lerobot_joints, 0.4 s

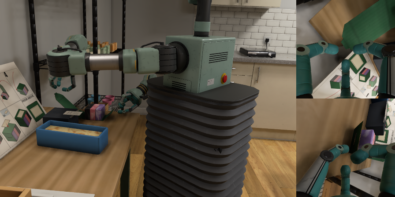R joints 37 18 -63 119 72 -65 52, 355 153 808, 5 86 -52, 70 33 63, 9, tips 0 0 146, 16 9 108, -17 9 109. L joints 83 54 -76 105 104 -120 126, 558 366 916, 32 26 -91, -71 -56 -41, 31, tips 0 24 133, 21 -12 133, -20 -11 133. Torso joints 288. Base. Camera -595 983 1258, 65 -70 -29, -73 -69 4
{"right_j1.pos": 37.0, "right_j2.pos": 17.8, "right_j3.pos": -63.2, "right_j4.pos": 118.6, "right_j5.pos": 71.6, "right_j6.pos": -65.4, "right_j7.pos": 51.6, "right_grip.pos": 7, "right_thumb_x.pos": 0.0, "right_thumb_y.pos": 0.0, "right_thumb_z.pos": 146.5, "right_index_x.pos": 16.4, "right_index_y.pos": 9.3, "right_index_z.pos": 108.4, "right_middle_x.pos": -16.7, "right_middle_y.pos": 9.3, "right_middle_z.pos": 108.7, "left_j1.pos": 83.3, "left_j2.pos": 54.0, "left_j3.pos": -76.3, "left_j4.pos": 104.7, "left_j5.pos": 104.5, "left_j6.pos": -120.3, "left_j7.pos": 125.9, "left_grip.pos": 22, "left_thumb_x.pos": 0.0, "left_thumb_y.pos": 24.2, "left_thumb_z.pos": 132.9, "left_index_x.pos": 20.7, "left_index_y.pos": -11.9, "left_index_z.pos": 132.7, "left_middle_x.pos": -20.1, "left_middle_y.pos": -11.5, "left_middle_z.pos": 132.6, "t1.pos": 287.5, "forward.pos": 0.0, "left.pos": 0.0, "turn_left.pos": 0.0}

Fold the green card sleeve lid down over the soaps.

{"right_j1.pos": 36.7, "right_j2.pos": 17.8, "right_j3.pos": -63.2, "right_j4.pos": 118.4, "right_j5.pos": 71.5, "right_j6.pos": -65.2, "right_j7.pos": 51.2, "right_grip.pos": 7, "right_thumb_x.pos": 0.0, "right_thumb_y.pos": 0.3, "right_thumb_z.pos": 146.1, "right_index_x.pos": 16.4, "right_index_y.pos": 9.4, "right_index_z.pos": 108.4, "right_middle_x.pos": -16.8, "right_middle_y.pos": 9.4, "right_middle_z.pos": 108.6, "left_j1.pos": 85.2, "left_j2.pos": 52.8, "left_j3.pos": -71.8, "left_j4.pos": 97.0, "left_j5.pos": 117.5, "left_j6.pos": -126.9, "left_j7.pos": 99.1, "left_grip.pos": 53, "left_thumb_x.pos": 0.0, "left_thumb_y.pos": 45.7, "left_thumb_z.pos": 147.1, "left_index_x.pos": 40.0, "left_index_y.pos": -22.9, "left_index_z.pos": 146.8, "left_middle_x.pos": -40.2, "left_middle_y.pos": -22.8, "left_middle_z.pos": 146.9, "t1.pos": 289.8, "forward.pos": 0.1, "left.pos": 0.2, "turn_left.pos": 0.0}
